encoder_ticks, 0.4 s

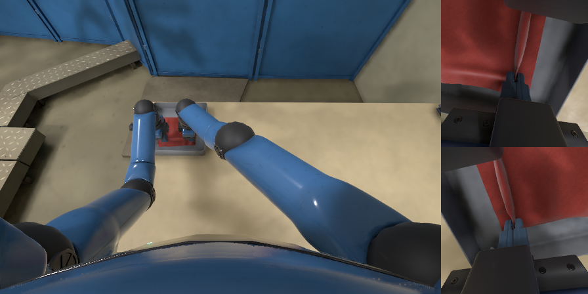R joints -34 57 11 -1 -63 -55, 599 134 833, 9 5 -100, 100 -1 8, 5. L joints 6 24 72 4 -91 -97, 596 260 833, 9 -5 -99, -100 1 -9, 4. Torso joints 713. Base. Head 0 60. Camera 96 0 1622, 50 0 -87, 0 -100 0
1659,2693,2177,2041,1336,1422,5,2121,2319,2866,2089,1011,948,4,713,0,0,2048,2048,2732

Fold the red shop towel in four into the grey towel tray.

1659,2693,2179,2041,1335,1422,6,2121,2320,2866,2089,1011,948,5,706,0,0,2048,2047,2732
